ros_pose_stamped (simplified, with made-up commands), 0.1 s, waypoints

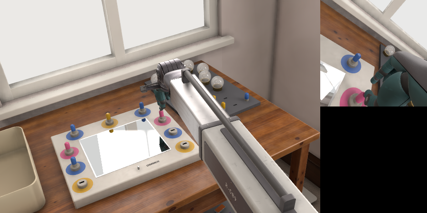R 727 -437 870, 6 -4 -100, 80 -59 7, 2, tips 17 35 118, 15 69 123, 6 36 87, -9 32 79, -18 32 70. Base. Camera -5 374 1566, 57 -62 -54, -78 -62 -10
pose: {position: {x: 0.7272, y: -0.4366, z: 0.8700}, orientation: {x: 0.893, y: 0.449, z: 0.020, w: 0.031}}
gripper: {position: 0.0024}
thumb: {thumb_x: 0.0166, thumb_y: 0.0351, thumb_z: 0.1182}
index: {index_x: 0.0150, index_y: 0.0690, index_z: 0.1230}
middle: {middle_x: 0.0065, middle_y: 0.0360, middle_z: 0.0867}
ring: {ring_x: -0.0090, ring_y: 0.0316, ring_z: 0.0785}
little: {little_x: -0.0183, little_y: 0.0322, little_z: 0.0702}
base: {forward: 0.0000, left: 0.0000, turn_left: 0.000}

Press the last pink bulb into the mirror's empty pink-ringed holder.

pose: {position: {x: 0.7310, y: -0.4392, z: 0.8698}, orientation: {x: 0.893, y: 0.449, z: 0.016, w: 0.032}}
gripper: {position: 0.0274}
thumb: {thumb_x: 0.0127, thumb_y: 0.0095, thumb_z: 0.1251}
index: {index_x: 0.0150, index_y: 0.0689, index_z: 0.1230}
middle: {middle_x: 0.0065, middle_y: 0.0361, middle_z: 0.0869}
ring: {ring_x: -0.0082, ring_y: 0.0308, ring_z: 0.0771}
little: {little_x: -0.0179, little_y: 0.0323, little_z: 0.0706}
